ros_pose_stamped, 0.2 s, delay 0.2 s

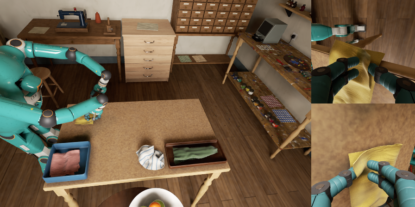R 466 -96 31, -44 17 -88, -89 0 45, 13, tips 0 -15 146, 12 14 147, -12 15 147. L 477 97 27, -43 -9 -90, 90 0 -44, 13, tips 0 16 146, 12 -14 147, -12 -15 147. Base. Camera 731 -975 1000, 14 71 -69, 99 -13 7
right_pose: {position: {x: 0.4661, y: -0.0964, z: 0.0306}, orientation: {x: 0.671, y: -0.700, z: -0.222, w: 0.104}}
right_gripper: {position: 0.0129}
right_thumb: {thumb_x: 0.0000, thumb_y: -0.0154, thumb_z: 0.1456}
right_index: {index_x: 0.0115, index_y: 0.0145, index_z: 0.1466}
right_middle: {middle_x: -0.0115, middle_y: 0.0149, middle_z: 0.1469}
left_pose: {position: {x: 0.4766, y: 0.0968, z: 0.0266}, orientation: {x: -0.681, y: -0.696, z: 0.188, w: 0.128}}
left_gripper: {position: 0.0133}
left_thumb: {thumb_x: 0.0000, thumb_y: 0.0159, thumb_z: 0.1458}
left_index: {index_x: 0.0115, index_y: -0.0145, index_z: 0.1466}
left_middle: {middle_x: -0.0115, middle_y: -0.0145, middle_z: 0.1469}
base: {forward: 0.0000, left: 0.0000, turn_left: 0.000}

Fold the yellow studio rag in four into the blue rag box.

right_pose: {position: {x: 0.4743, y: -0.0975, z: 0.0313}, orientation: {x: 0.679, y: -0.703, z: -0.192, w: 0.091}}
right_gripper: {position: 0.0188}
right_thumb: {thumb_x: 0.0000, thumb_y: -0.0184, thumb_z: 0.1456}
right_index: {index_x: 0.0115, index_y: 0.0175, index_z: 0.1466}
right_middle: {middle_x: -0.0115, middle_y: 0.0178, middle_z: 0.1468}
left_pose: {position: {x: 0.4836, y: 0.0965, z: 0.0266}, orientation: {x: -0.688, y: -0.700, z: 0.162, w: 0.101}}
left_gripper: {position: 0.0182}
left_thumb: {thumb_x: 0.0000, thumb_y: 0.0179, thumb_z: 0.1458}
left_index: {index_x: 0.0115, index_y: -0.0177, index_z: 0.1467}
left_middle: {middle_x: -0.0115, middle_y: -0.0175, middle_z: 0.1469}
